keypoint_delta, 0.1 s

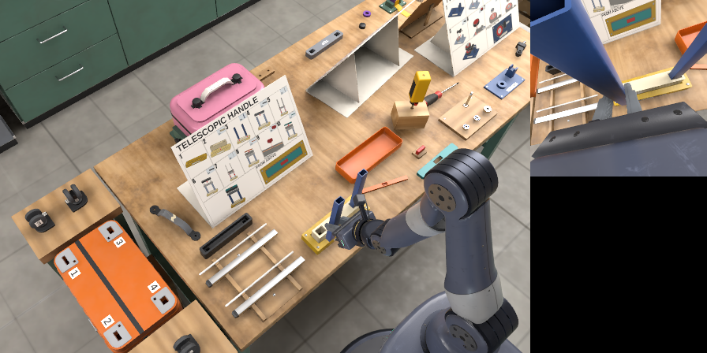R 182 1216 639, -47 70 53, 76 1 65, 23. Base. Camera 2189, 0 84 55, 100 0 0

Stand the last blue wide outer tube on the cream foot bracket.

R499500501518500515482500485 B500500500
